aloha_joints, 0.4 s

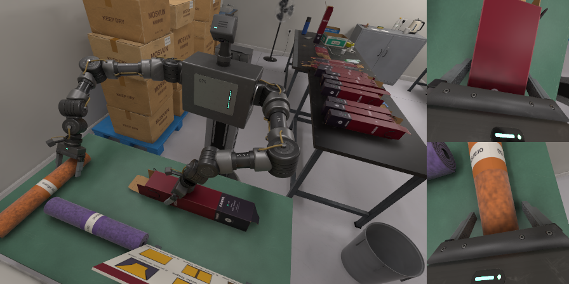R joints 91 64 -110 91 -38 -13 -70, 629 -491 28, 57 3 -82, 5 -100 0, 100. L joints 90 19 -103 97 -47 3 -98, 527 -3 44, 3 -50 -86, -100 -7 0, 110. Torso joints 665. Base. Camera 934 274 786, -70 -22 -68, -37 92 9
[1.573, 0.330, -1.797, 1.694, -0.826, 0.051, -1.704, 1.00, 1.584, 1.116, -1.921, 1.585, -0.663, -0.233, -1.219, 0.91, 0.665, 0.000, 0.000, 0.000]

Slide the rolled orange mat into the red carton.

[1.574, 0.330, -1.798, 1.697, -0.828, 0.044, -1.702, 0.64, 1.581, 1.113, -1.922, 1.581, -0.661, -0.233, -1.219, 0.54, 0.665, 0.000, 0.000, 0.000]
